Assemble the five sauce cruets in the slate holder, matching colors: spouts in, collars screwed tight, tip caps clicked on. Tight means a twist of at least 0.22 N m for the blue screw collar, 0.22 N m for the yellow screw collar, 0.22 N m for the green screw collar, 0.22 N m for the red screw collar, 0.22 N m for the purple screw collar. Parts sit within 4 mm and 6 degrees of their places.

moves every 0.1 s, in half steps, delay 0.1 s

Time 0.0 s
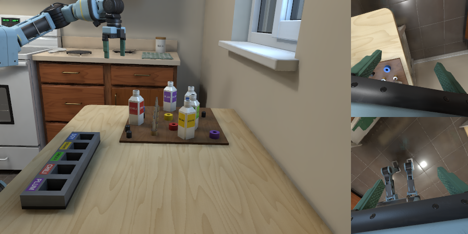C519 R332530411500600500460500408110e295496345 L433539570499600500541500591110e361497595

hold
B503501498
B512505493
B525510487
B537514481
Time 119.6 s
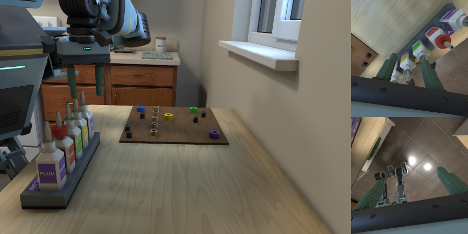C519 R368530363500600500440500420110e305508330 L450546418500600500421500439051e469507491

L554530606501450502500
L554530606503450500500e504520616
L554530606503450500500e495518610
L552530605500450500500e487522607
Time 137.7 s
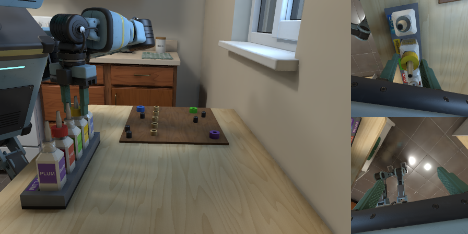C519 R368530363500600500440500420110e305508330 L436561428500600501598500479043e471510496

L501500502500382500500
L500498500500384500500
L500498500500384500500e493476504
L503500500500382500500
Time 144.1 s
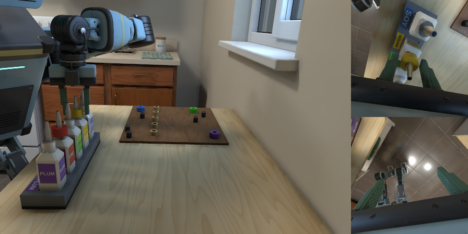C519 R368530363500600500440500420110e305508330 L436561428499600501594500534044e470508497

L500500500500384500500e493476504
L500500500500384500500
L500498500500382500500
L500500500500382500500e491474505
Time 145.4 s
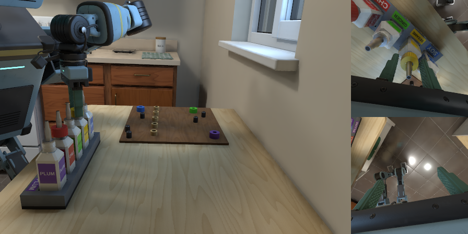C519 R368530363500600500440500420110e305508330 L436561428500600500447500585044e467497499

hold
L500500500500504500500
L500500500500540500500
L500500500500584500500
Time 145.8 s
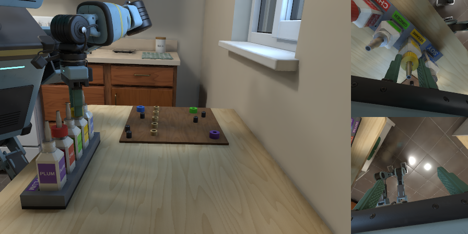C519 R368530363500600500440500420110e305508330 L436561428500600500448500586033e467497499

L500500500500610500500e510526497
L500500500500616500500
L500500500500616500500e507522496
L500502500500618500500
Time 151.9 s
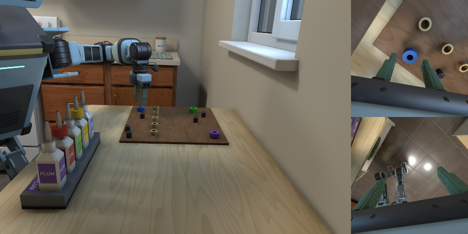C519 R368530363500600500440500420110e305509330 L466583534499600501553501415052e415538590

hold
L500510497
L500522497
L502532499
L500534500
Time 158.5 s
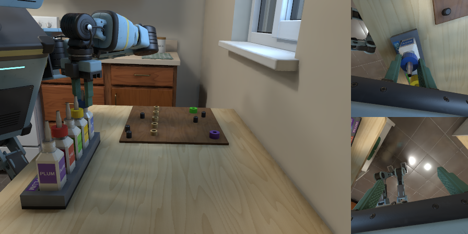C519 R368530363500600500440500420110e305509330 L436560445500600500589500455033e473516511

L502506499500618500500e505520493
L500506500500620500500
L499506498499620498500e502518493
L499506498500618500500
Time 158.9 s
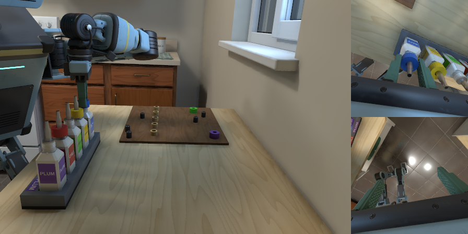C519 R368530363500600500440500420110e305509330 L436560445500600501521501402033e474520510

L500506500500618500500
L500506500498620501500e502518499
L500506500498618501500
L499506498498608501500
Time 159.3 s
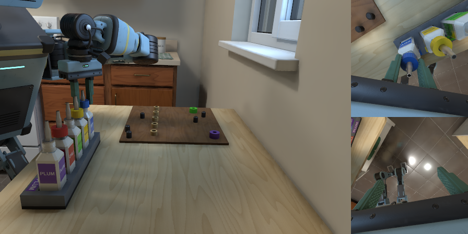C519 R368530363500600500440500420110e305509330 L436560445500600500430500429033e474524508

L500506500500568500500
L500506500500526500500
hold
hold
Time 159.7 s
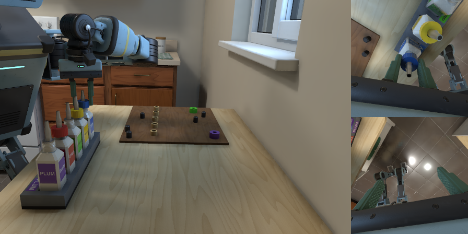C519 R368530363500600500440500420110e305509330 L436560445500600500407500462032e475527507

L500506500500502500511
hold
L500502500498500501500
hold
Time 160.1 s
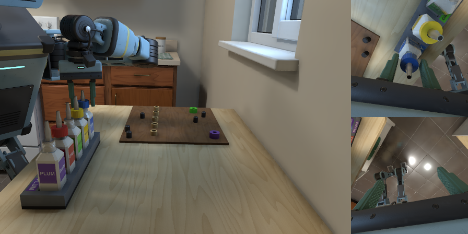C519 R368530363500600500440500420110e305509330 L436561445500600500407500463043e475527507

L500498500500492500500e499484506
L502500499500454500500e499466514
L503498500500410500500
L501498502500388500500e498472510
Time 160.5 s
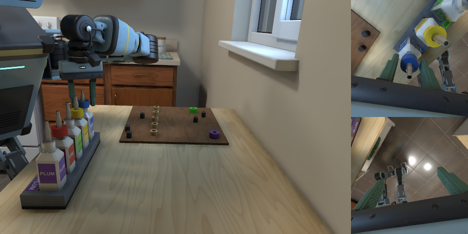C519 R368530363500600500440500420110e305509330 L436561445500600500419500442043e474524509

L501500502501384502500
L501500502501384502500
L500500500500384500500e497480505
L498498501502382499500
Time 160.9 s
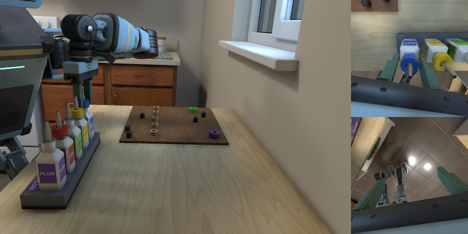C519 R368530363500600500440500420110e305509330 L436560445500600500492500400043e474519511

L498498501503382500500
L500500500501382502500e495480504
L500500500500382500500
L498500501500382500500
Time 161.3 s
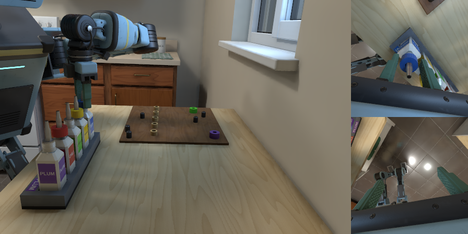C519 R368530363500600500440500420110e305509330 L436560445500600501572501431043e473515511

L498500501500384500500e495480507
L500498500500388500500
L500498500501392502500
L500500500501390502500
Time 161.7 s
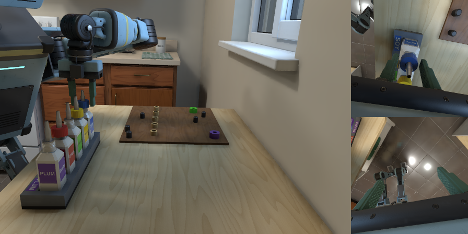C519 R368530363500600500440500420110e305509330 L436560445500600501600500500043e472511513

L500500500500386500500
L500498500500384500500
L500500500500382500500e494480505
L499500498500382500500
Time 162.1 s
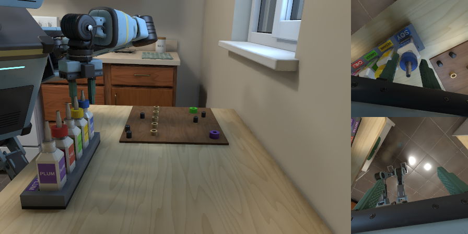C519 R368530363500600500440500420110e305509330 L436560445499600500558500582043e471508513

L499500498500384500500
L500500500500384500500e492476506
L502498499501390502500
L499498498500426500500
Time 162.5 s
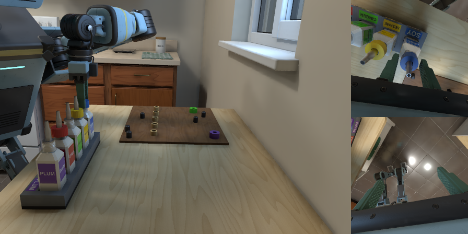C519 R368530363500600500440500420110e305509330 L436560445500600500474500597043e470503514

L500500500500470500500
hold
hold
L500500500500500500475
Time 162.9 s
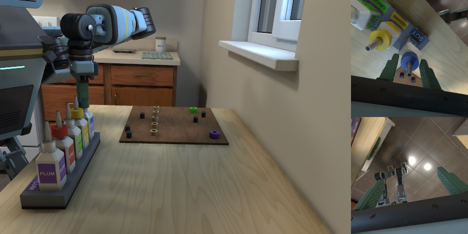C519 R368530363500600500440500420110e305509330 L436560445499600500452500588043e469502514

hold
hold
hold
L500500500500504500500
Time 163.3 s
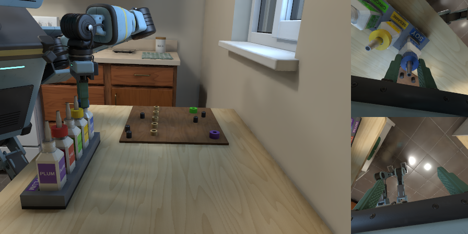C519 R368530363500600500440500420110e305509330 L436560445499600500452500588033e469502514

L500500500500540500500
L499500498500584500500e506510501
L500500497498610501500
L500502497498616501500
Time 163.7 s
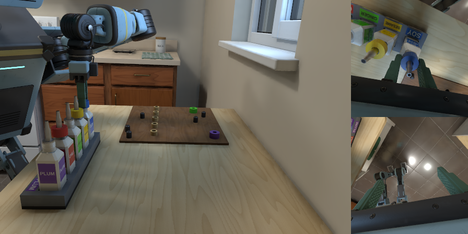C519 R368530363500600500440500420110e305509330 L436560445499600500492500600033e470503514

L499502498497616500500e506522495
L499502498497618500500
L499502498500618500500
L499502498500618500500e507520496
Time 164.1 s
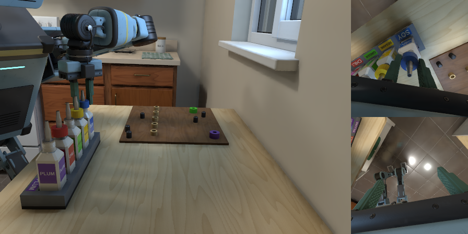C519 R368530363500600500440500420110e305509330 L436560445499600501572500569033e471508513

L499502498498618501500
L499502498498618501500
L499502498498616501500e505518496
L499502498498616501500
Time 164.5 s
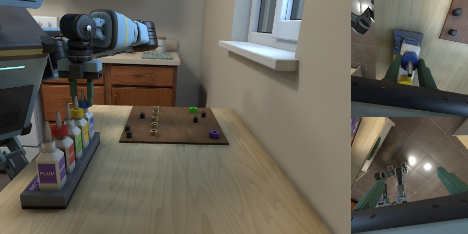C519 R368530363500600500440500420110e305509330 L436560445499600501600501499033e473513511

L497502500498618501500
L498502501498618501500e503518497
L498502501498618501500
L498502501498618501500
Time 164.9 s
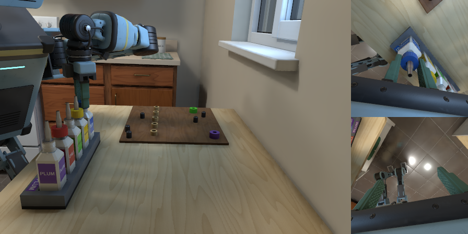C519 R368530363500600500440500420110e305509330 L435560445500600501554501416033e473516510

L500502500500618500500e503518495
L500502500500618500500
L500502500498616501500
L500502500497616500500e500514497
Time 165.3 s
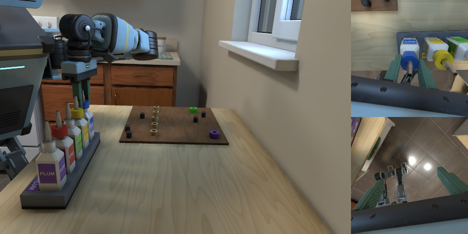C519 R368530363500600500440500420110e305509330 L435560445500600501469501405033e474521509

L500502500497616500500
L500502500498614501500
L500502500498578501500
L499502498498530501500
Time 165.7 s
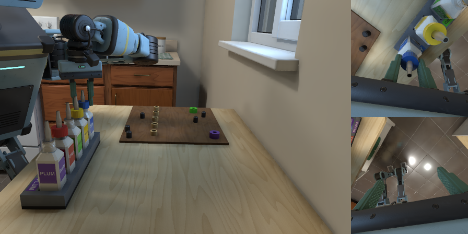C519 R368530363500600500440500420110e305509330 L436560445500600501409501459033e475525508

L499502498498506501500
hold
L499502498498500501511
hold
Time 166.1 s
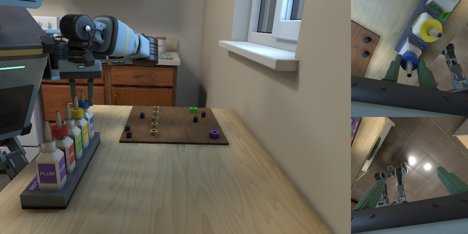C519 R368530363500600500440500420110e305509330 L436560445500600501406501465033e475525508

L500502500
hold
L500500500500496500500e498490501
Re500500500 L500500500500460500500e496466511
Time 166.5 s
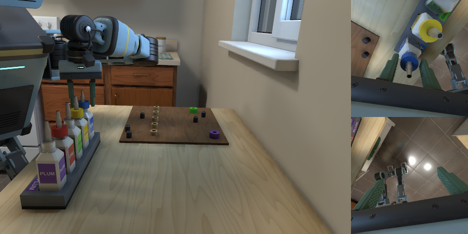C519 R368530363500600500440500420110e305509330 L435561445500600500406500465044e475526508

L500498500500414500500e497460513
L500498500500390500500
L499500498500384500500e496478501
L499500498501382502500
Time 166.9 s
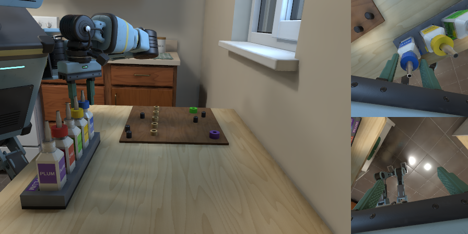C519 R368530363500600500440500420110e305509330 L435561445500600500446500416044e474520510

L500500500501382502500
L500500500500384500500e497482505
L502500499500384500500
L502498499501382502500e494474505
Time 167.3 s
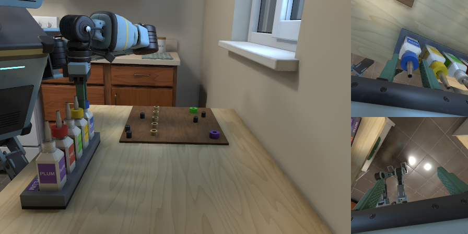C519 R368530363500600500440500420110e305509330 L435561445500600500531500405044e473516511

L500498497501382502500
L499500498500386500500
L500500500502392499500
L501500502501392502500
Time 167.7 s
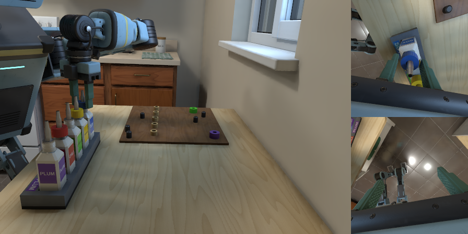C519 R368530363500600500440500420110e305509330 L435561444500600500593501462044e472511512

L502500499501386502500
L502500499500382500500
L500500500500382500500e492476506
L501500502500384500500
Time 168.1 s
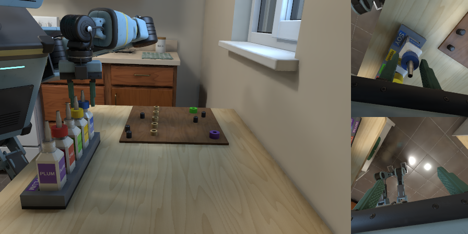C519 R368530363500600500440500420110e305509330 L436561444499600500589500545044e472509512

L501498502501384502500
L500498500501382502500
L501500502500382500500e490476503
L501500502500384500500
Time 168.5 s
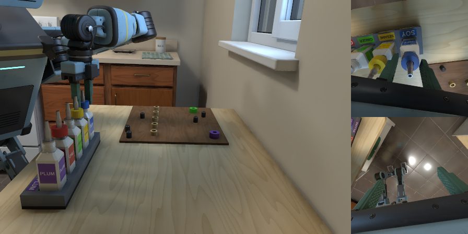C519 R368530363500600500440500420110e305509330 L436561445499600500521500598044e470504513

L498500501500386500500
L500500500500416500500e491480502
L500500500500462500500
L500500500500490500500
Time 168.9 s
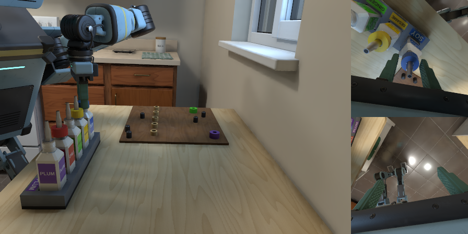C519 R368530363500600500440500420110e305509330 L436561445499600500456500590044e468500514

hold
L500500500500500500475
hold
hold
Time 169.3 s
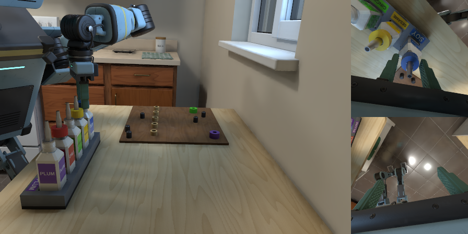C519 R368530363500600500440500420110e305509330 L436561445499600500452500588036e468499515

hold
L500500500500502500500
L500500500500532500500
L500500500500576500500
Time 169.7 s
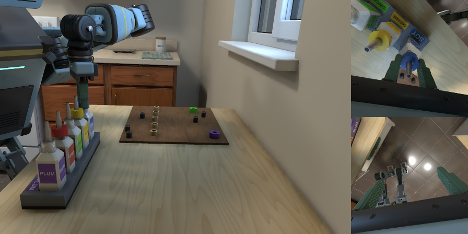C519 R368530363500600500440500420110e305509330 L436561445499600500455500589033e468499515

L500500500500606500500e509522495
L500500500500616500500
L500500500500616500500e508522494
L502500499500616500500
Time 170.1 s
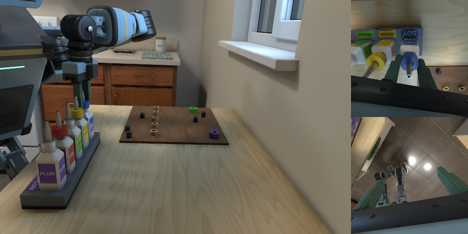C519 R368530363500600500440500420110e305509330 L436561445499600500531500595033e470504514

L500500497499618498500e506518495
L499500498499618498500
L499500498499618498500e506518495
L500500500500618500500
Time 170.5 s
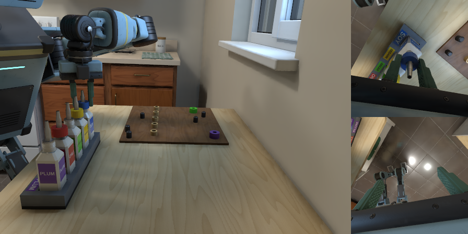C519 R368530363500600500440500420110e305509330 L436561445499600501593500536033e471508513

L500502500500616500500e506518498
L500502500497616500500
L500502500497618500500
L500502500499618498500e503516495
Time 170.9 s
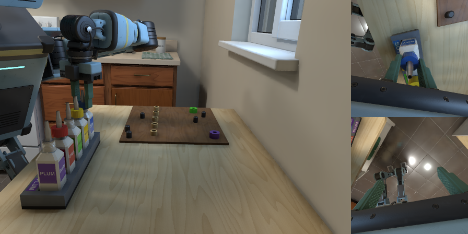C519 R368530363500600500440500420110e305509330 L435561445499600501587501451033e473513512

L499502498499618498500
L500502500499618498500
L500502500497618500500e502514499
L500502500498616501500
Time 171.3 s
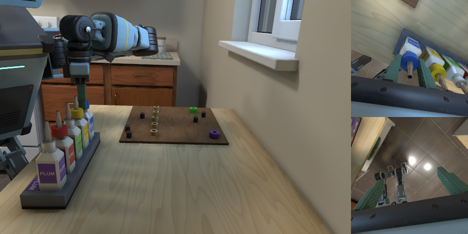C519 R368530363500600500440500420110e305509330 L435561445500600501528501404033e474517510

L499502498497616500500
L499502498497618500500
L500502500498618501500e503518500
L500502500498616501500
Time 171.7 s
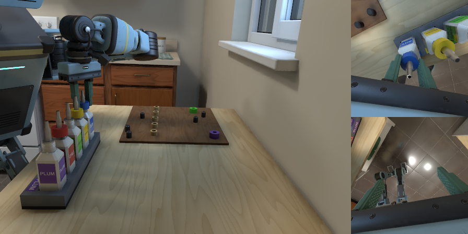C519 R368530363500600500440500420110e305509330 L435561445500600501435501424033e474521509

L499502498498584501500
L499502498498538501500
hold
hold
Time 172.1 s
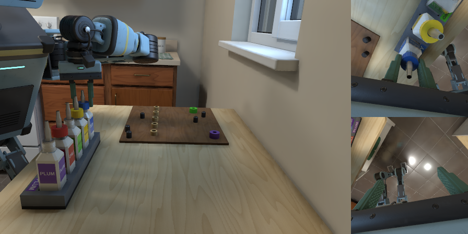C519 R368530363500600500440500420110e305509330 L436561445501600501407501464033e474523508

L499502498498500501511
hold
hold
hold
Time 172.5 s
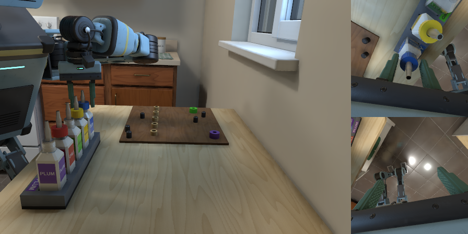C519 R368530363500600500440500420110e305509330 L435561445500600500407500465044e474524509

L501500502500488500500
L500500500500446500500e501490507
L500498500500406500500
L500498500501388502500e498482504
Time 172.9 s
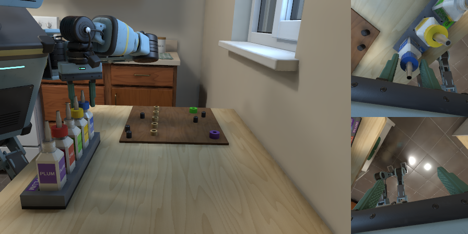C519 R368530363500600500440500420110e305509330 L435561445500600500420500441044e474523509

L500500500501382502500
L500500500500382500500e497480505
L499500498500384500500
L500500500501382502500e494476502
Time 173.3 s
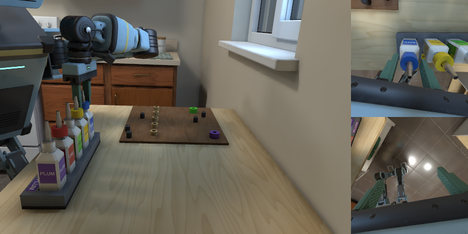C519 R368530363500600500440500420110e305509330 L435561445500600500494500400044e474519510

L500500500501382502500
L500498500500382500500
L500500500500384500500e495482504
L502500499503384500500
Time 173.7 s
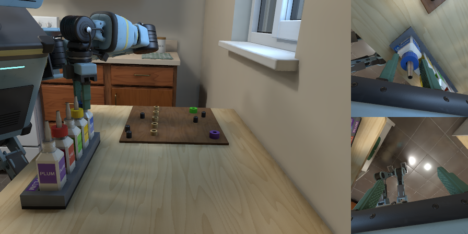C519 R368530363500600500440500420110e305509330 L435561445500600500574501432044e473515511

L502500499501382502500
L500500500500382500500e494478505
L500498500500382500500
L500498500500384500500
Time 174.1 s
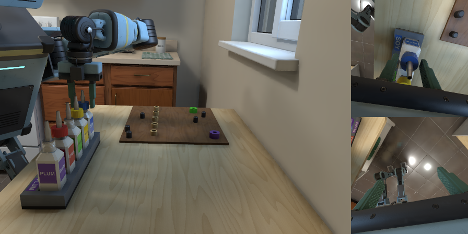C519 R368530363500600500440500420110e305509330 L436561445499600500599501514044e472511512

L500500500501384502500e494478505
L500500500501382502500
L500500500500382500500
L500500500500382500500e492478506
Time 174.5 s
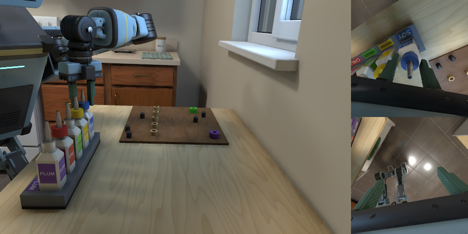C519 R368530363500600500440500420110e305509330 L436561445499600500552500586044e471506513

L501498502500384500500
L500498500500384500500e491476505
L500500500500396500500
L500500500500438500500
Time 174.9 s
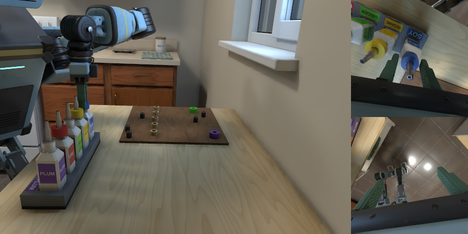C519 R368530363500600500440500420110e305509330 L436561445500600500478500597044e469501514

L500500500500480500500
hold
hold
L500500500500500500475
hold
